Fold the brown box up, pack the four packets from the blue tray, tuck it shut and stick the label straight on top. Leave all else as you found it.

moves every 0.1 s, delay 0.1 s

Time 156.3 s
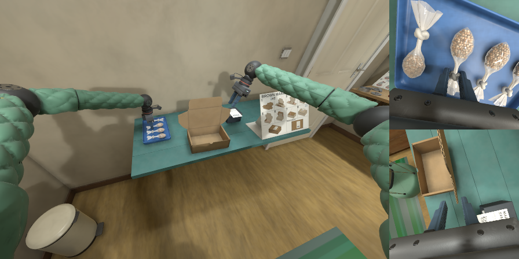C539 R554595430460591490476500597030e649558331 L419649437500600500541500409021e356546337 E504539

L507458491500496500500e500485499
L514460482499491500500
L521470476500487500500
L525484470500484500500
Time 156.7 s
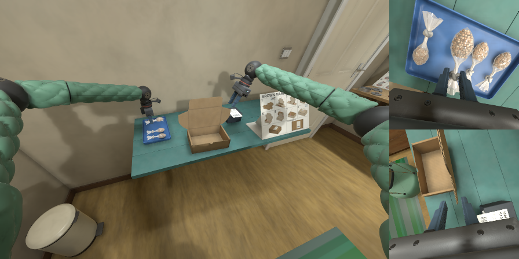C539 R555595430460591490476500597030e649558331 L423631433500600501550501413021e353537333 E504539

L527491468499482500500
L526493469499482500500e503495502
L527493468500482500500e504495503
L527492468500483500500e504496503
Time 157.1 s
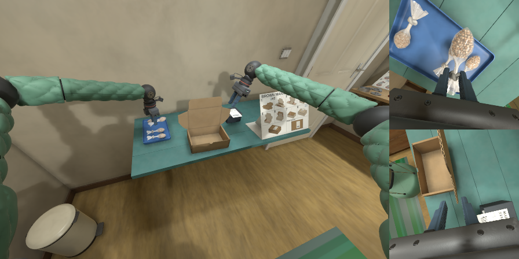C539 R554596430460591490476501597030e649558331 L435627419500600501571501430021e351533332 E504539

L528493468499482500500e505497504
L528494468499482500500e506498505
L528495469500482500500e506498505
L528496470500482499500e508497506
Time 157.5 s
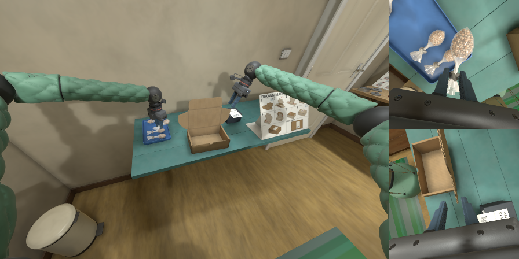C539 R554596430460591490476500597030e649558331 L447625406499600500588501452021e353530332 E504539

L529497469500482499500e509499507
L529498470500483500500e510502509
L531500471500482500500e515499512
L535500473499482500500
